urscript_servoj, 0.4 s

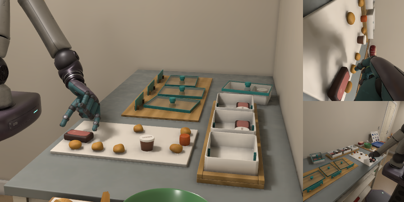R joints -87 27 -54 140 -64 39 84, 346 -3 903, -9 -71 -70, 99 -12 0, 62, tips 15 -6 124, 15 98 125, 6 44 74, -10 40 66, -22 39 59. Torso joints 631. Base. Camera 800 -1045 1322, -21 93 -30, 97 22 0
servoj([-1.5232, 0.4677, -0.9469, 2.4464, -1.1095, 0.6783, 1.4676])
rq_move(92)
set_thumb([0.015, -0.006, 0.124])
set_index([0.015, 0.098, 0.125])
set_middle([0.006, 0.044, 0.074])
set_ring([-0.010, 0.040, 0.066])
set_little([-0.022, 0.039, 0.059])
set_torso([0.631])
set_base([0.000, 0.000, 0.0000])

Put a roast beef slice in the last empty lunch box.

servoj([-1.4846, 0.6077, -0.8990, 2.4476, -1.1190, 0.5756, 1.5719])
rq_move(120)
set_thumb([0.015, 0.002, 0.124])
set_index([0.015, 0.090, 0.125])
set_ring([-0.010, 0.040, 0.065])
set_little([-0.021, 0.039, 0.059])
set_base([0.000, 0.000, -0.0001])
